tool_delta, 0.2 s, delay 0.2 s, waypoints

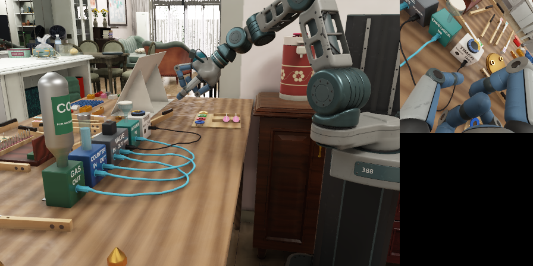R -59 220 1177, -71 69 13, 19 0 98, 20, tips 0 -20 158, 21 0 125, 0 20 158, 24 0 98. Base. Camera 380, 0 29 96, 100 0 0

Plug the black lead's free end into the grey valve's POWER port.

R520500412501501499499t500501500i500500500m500500500r500500499 B500500500
